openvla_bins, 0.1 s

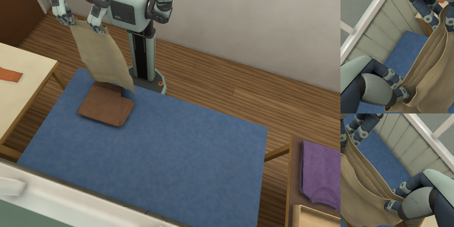R -428 -402 874, 15 28 95, -7 96 -28, 0, tips 13 32 104, 18 43 106, 4 43 106, -11 39 102. L -309 -367 862, -7 22 97, 53 -82 22, 0, tips 13 -30 105, 18 -42 106, 4 -42 106, -11 -39 102. Base. Camera 1175, 7 -42 -91

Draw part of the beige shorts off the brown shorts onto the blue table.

128 128 128 128 128 128 0 128 128 128 128 128 128 128 128 128 128 128 128 128 128 128 128 128 128 0 128 128 128 128 128 128 128 128 128 128 128 128 128 128 128
